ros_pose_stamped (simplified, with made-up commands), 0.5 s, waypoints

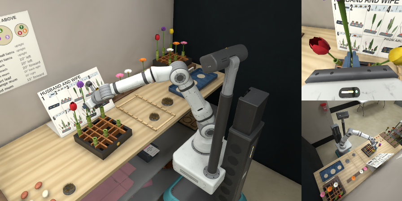R 605 437 209, 73 20 -65, 27 -96 1, 5. Base. Camera -425 988 1034, 56 -59 -58, -74 -67 -2
pose: {position: {x: 0.6051, y: 0.4375, z: 0.2093}, orientation: {x: -0.900, y: -0.124, z: -0.415, w: 0.054}}
gripper: {position: 0.0049}
base: {forward: 0.0000, left: 0.0000, turn_left: 0.000}

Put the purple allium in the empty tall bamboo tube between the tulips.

pose: {position: {x: 0.6040, y: 0.4386, z: 0.1587}, orientation: {x: -0.898, y: -0.125, z: -0.419, w: 0.050}}
gripper: {position: 0.0200}
base: {forward: -0.0001, left: 0.0000, turn_left: 0.000}
